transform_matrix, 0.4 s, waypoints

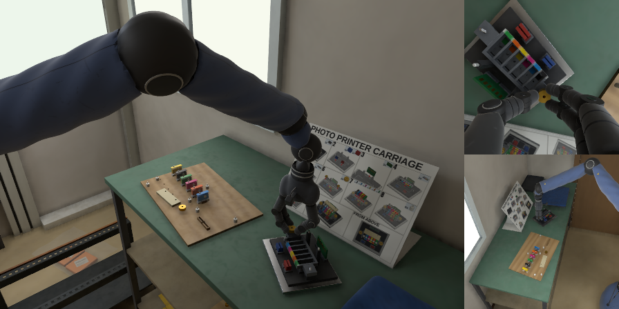R -56 -1081 70, 4 2 -100, 87 49 5, 10, tips 0 -16 175, 15 16 177, -15 17 177. Base. Camera -692 -567 736, 79 -39 -47, -45 -89 -1
matrix: -0.486 0.873 0.045 -0.056 0.874 0.485 0.025 -1.081 0.000 0.051 -0.999 0.070; gripper: 0.010; thumb: 0.000 -0.016 0.175; index: 0.015 0.016 0.177; middle: -0.015 0.017 0.177
base: 0.000 0.000 0.000

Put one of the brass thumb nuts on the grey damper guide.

matrix: 0.350 0.936 0.043 -0.055 0.937 -0.349 -0.018 -1.080 -0.002 0.047 -0.999 0.072; gripper: 0.000; thumb: 0.000 -0.002 0.168; index: 0.015 0.003 0.172; middle: -0.015 0.001 0.170
